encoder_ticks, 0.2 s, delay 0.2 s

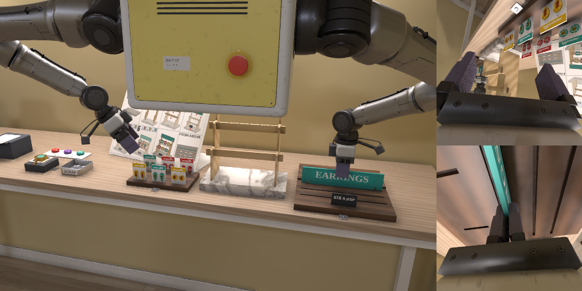R joints 59 56 -97 102 64 -63 -36, 432 -318 49, 0 0 -100, -100 3 0, 5. L joints 31 93 -80 135 65 -22 -19, 266 325 155, 26 -51 -82, 89 45 0, 94. Torso joints 587. Base. Camera -703 -172 508, 92 21 -32, 23 -97 0
2720,2687,950,3208,2780,1327,1644,5,2402,3101,1136,3585,2790,1799,1829,94,587,0,0,2048

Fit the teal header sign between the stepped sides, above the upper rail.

2803,2652,983,3246,2842,1222,1674,0,2402,3101,1136,3585,2790,1799,1829,94,587,0,0,2048
